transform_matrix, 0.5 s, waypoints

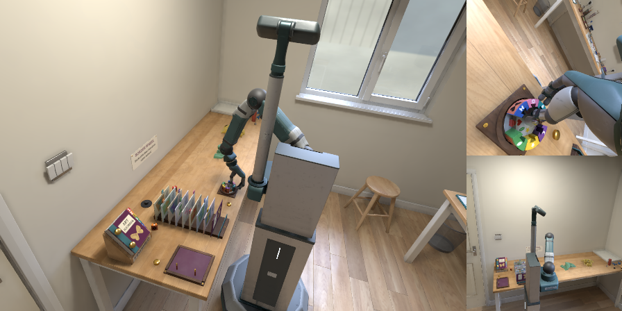R 145 323 44, -25 13 -96, 12 -98 -17, 20, tips 15 29 124, 21 64 126, 3 64 126. Base. Camera -954 62 967, 82 22 -53, 31 -95 9
matrix: 0.960 0.120 -0.254 0.145 0.158 -0.978 0.134 0.323 -0.232 -0.169 -0.958 0.044; gripper: 0.020; thumb: 0.015 0.029 0.124; index: 0.021 0.064 0.126; middle: 0.003 0.064 0.126
base: 0.000 0.000 0.000

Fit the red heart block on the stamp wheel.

matrix: 0.938 0.184 -0.295 0.141 0.232 -0.963 0.134 0.329 -0.259 -0.194 -0.946 0.079; gripper: 0.022; thumb: 0.015 0.027 0.124; index: 0.021 0.067 0.126; middle: 0.004 0.067 0.126
